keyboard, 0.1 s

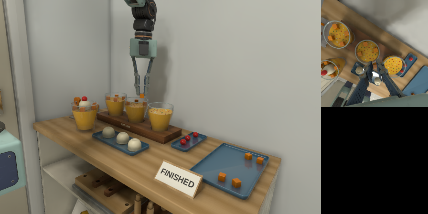R -64 133 772, 0 100 0, 99 0 14, 15. Base. Camera 298, 1 25 97, 100 -6 0

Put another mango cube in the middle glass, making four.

> a6 w3 x2
